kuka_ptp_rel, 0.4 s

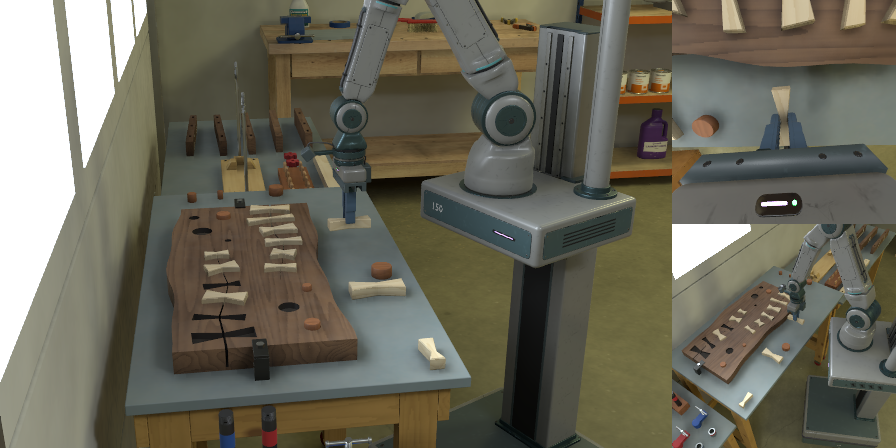R joints 29 24 2 139 -2 18 -3, 347 -151 71, -1 0 -100, -38 -93 0, 12. Torso joints 575. Base. Camera 1357 1238 723, -54 -76 -36, -82 57 0

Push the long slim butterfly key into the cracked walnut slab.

PTP_REL {A1 -9.44, A2 2.44, A3 1.24, A4 -11.41, A5 -0.87, A6 8.88, A7 13.81}
GRIP(0.3)
